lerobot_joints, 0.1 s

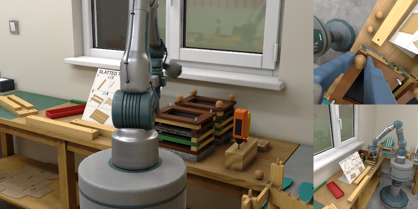R joints -4 14 123 -1 42 100, 453 29 183, 0 -1 -100, 100 -9 0, 29. Torso joints 133. Base. Camera -1130 -325 647, 94 21 -27, 22 -98 0
{"j1.pos": -4.2, "j2.pos": 14.2, "j3.pos": 123.3, "j4.pos": -0.6, "j5.pos": 42.2, "j6.pos": 99.7, "grip.pos": 33, "t1.pos": 133.0, "forward.pos": 0.0, "left.pos": 0.0, "turn_left.pos": 0.0}

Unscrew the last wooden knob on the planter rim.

{"j1.pos": -4.8, "j2.pos": 14.0, "j3.pos": 123.3, "j4.pos": 0.2, "j5.pos": 42.5, "j6.pos": 70.8, "grip.pos": 20, "t1.pos": 133.1, "forward.pos": 0.0, "left.pos": 0.0, "turn_left.pos": 0.0}
